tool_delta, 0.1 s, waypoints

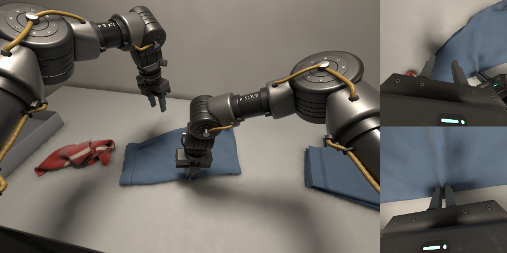R -2 555 372, -13 99 10, 99 12 11, 9. L -120 400 561, 5 99 10, 81 2 -59, 41. Base. Head 5 42. Camera 577, 0 67 74, 100 0 0

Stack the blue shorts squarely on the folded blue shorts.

R500500500500500500497 L512502505501503488500 B500500500 E499501
